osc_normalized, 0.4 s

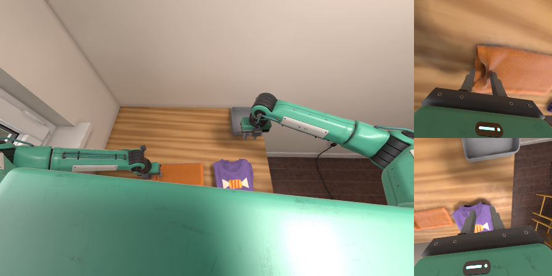R 512 -149 220, 0 0 -100, 13 -99 0, 34. L 345 298 30, 2 -13 -99, 13 -98 13, 37. Base. Head 6 60. Camera 122 8 857, 50 5 -87, 10 -99 0

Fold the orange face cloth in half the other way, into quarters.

[0.000, 0.000, 0.000, 0.000, 0.000, 0.000, 0.38, 0.006, -0.038, -0.028, 0.033, 0.008, 0.014, 0.32, 0.000, 0.000, 0.000, 0.000, 0.000]
